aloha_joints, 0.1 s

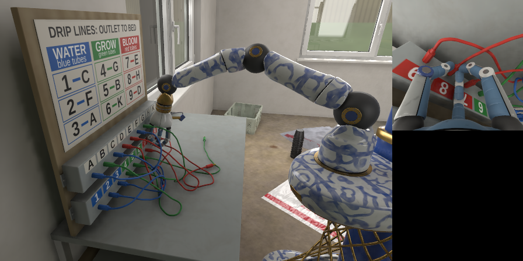R joints 52 65 41 61 -42 55 -92, 618 -347 68, 20 -8 -98, 19 98 -4, 7, tips 0 -15 147, 8 7 144, -4 7 143. Torso joints 514. Base. Camera 632 582 529, -17 -90 -40, -98 18 0
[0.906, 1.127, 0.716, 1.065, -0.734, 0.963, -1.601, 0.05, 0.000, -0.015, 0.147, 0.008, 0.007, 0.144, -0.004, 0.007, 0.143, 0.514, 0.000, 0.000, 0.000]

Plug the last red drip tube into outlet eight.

[0.940, 1.081, 0.708, 1.181, -0.762, 0.810, -1.550, 0.07, 0.000, 0.009, 0.133, -0.014, -0.008, 0.126, 0.015, -0.008, 0.126, 0.514, 0.000, 0.000, 0.000]
